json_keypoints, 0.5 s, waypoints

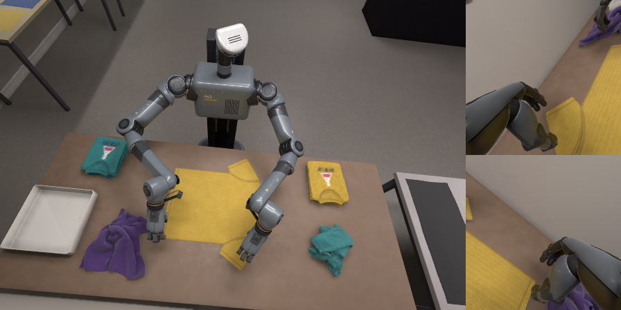R 695 -209 105, 1 0 -100, 100 -4 1, 50, tips 17 17 123, 27 82 125, 6 86 124, -16 83 121. L 746 143 119, -1 -2 -100, -88 48 0, 58, tips 17 -10 124, 27 -84 125, 6 -85 125, -16 -84 121. Base. Camera 872 21 1085, -49 5 -87, -4 100 7
{"right": {"points": [694.3, -208.7, 224.7, 659.9, -207.4, 104.5, 730.3, -209.9, 105.0], "thumb": [17.2, 16.7, 123.4], "index": [26.7, 81.5, 124.9], "middle": [5.6, 85.7, 124.4], "ring": [-15.8, 83.1, 121.0]}, "left": {"points": [747.6, 145.5, 239.2, 712.2, 161.6, 119.2, 780.5, 124.7, 119.2], "thumb": [17.1, -10.4, 124.0], "index": [26.9, -84.1, 125.0], "middle": [5.6, -84.8, 124.8], "ring": [-15.9, -83.6, 120.9]}, "base": [0.0, 0.0, 0.000]}

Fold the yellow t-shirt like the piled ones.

{"right": {"points": [701.7, -211.1, 166.0, 670.0, -209.8, 45.7, 735.3, -212.1, 46.2], "thumb": [17.2, 15.3, 123.5], "index": [26.6, 78.0, 125.0], "middle": [5.6, 79.8, 124.4], "ring": [-15.8, 79.1, 121.0]}, "left": {"points": [786.2, 106.2, 162.5, 757.2, 122.4, 42.4, 813.2, 85.3, 42.7], "thumb": [17.1, -13.3, 124.0], "index": [26.6, -78.8, 125.0], "middle": [5.6, -78.0, 124.8], "ring": [-15.6, -78.0, 120.9]}}
